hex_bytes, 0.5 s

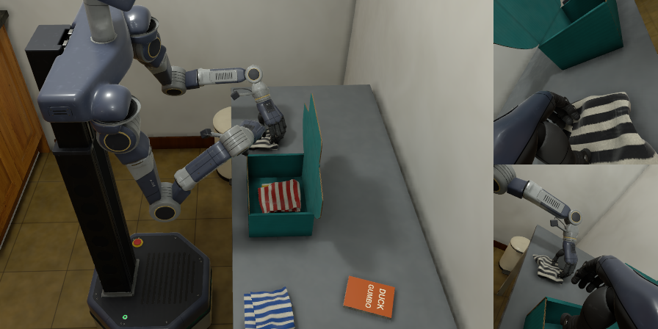R 1 1051 1196, 9 95 31, 27 -32 91, 48, tips 14 15 124, 21 78 125, 4 79 125, -12 79 122, -27 82 110. L 74 1225 1438, 2 100 -3, -53 4 85, 47, tips 15 -15 124, 21 -77 125, 4 -77 125, -13 -78 122, -28 -80 109. Base. Camera 2044, 0 69 72, 100 0 0

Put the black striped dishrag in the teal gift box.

B1791D8CF5A46D6A826618017DC8008018358008058348017FF82C8007F78388018FB86A7FC7FA7F57E681C8057F17FC800800800800800800800800800800800800800800800
